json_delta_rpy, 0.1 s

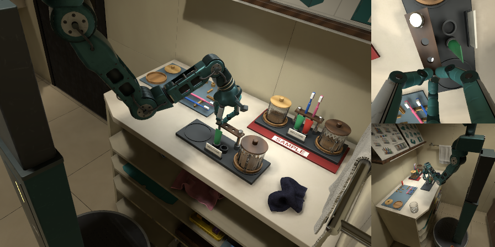R 510 -202 103, 1 2 -100, -75 67 1, 9, tips 0 -9 150, 12 7 150, -14 8 151. Base. Camera -263 -728 821, 57 52 -63, 72 -69 8

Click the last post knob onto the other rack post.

{"arm": {"position": {"x": 1.7, "y": -1.2, "z": 8.2}, "rotation": {"roll": -0.2, "pitch": -0.6, "yaw": 0.0}, "grip": 0.15}}
